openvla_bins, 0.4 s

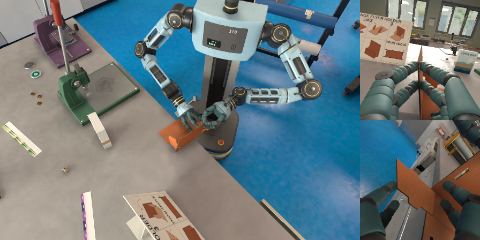R 84 31 1243, 59 80 -11, -40 17 -90, 73, tips 19 -45 131, 19 45 131, -19 45 132, -19 -45 131. L 107 14 1096, -74 56 -38, -66 -70 27, 0, tips 18 4 131, 19 -8 131, -19 -7 130, -19 6 130. Base. Camera 1060, 1 -55 -84

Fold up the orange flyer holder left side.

126 126 121 161 173 121 166 128 128 128 128 128 128 128 128 128 128 128 128 128 128 128 128 128 128 0 128 128 128 128 128 128 128 128 128 128 128 128 128 128 128
